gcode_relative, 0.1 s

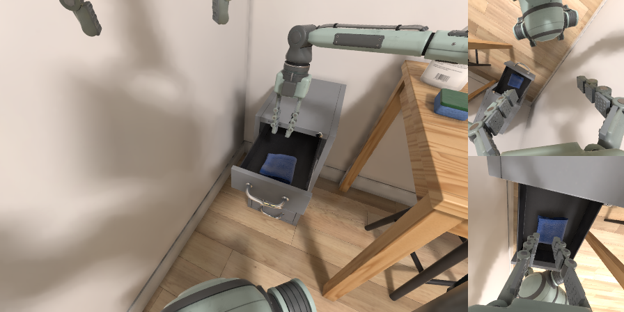R 573 -334 662, -10 10 -99, -71 -70 0, 29. L 406 -39 990, 0 0 -100, 0 100 0, 116. Camera 145 -27 1049, 67 -23 -71, -33 -94 0

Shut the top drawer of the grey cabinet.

T1 G91 G1 X-17.4 Y14.3 Z0.3 A-1.3 B-1.3 C0.0 S20.7
